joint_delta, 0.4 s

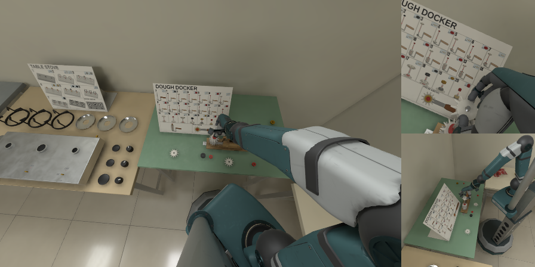R joints -62 9 135 -5 30, 252 425 188, -20 25 -95, 78 62 0, 18, tips 17 23 107, 17 68 108, 7 45 65. Torso joints 691. Base. Head 50 62. Camera -19 222 763, 30 36 -88, 76 -65 0

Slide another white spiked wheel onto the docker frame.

R501526506467500485t499502499i501495498m500500500 B500500500
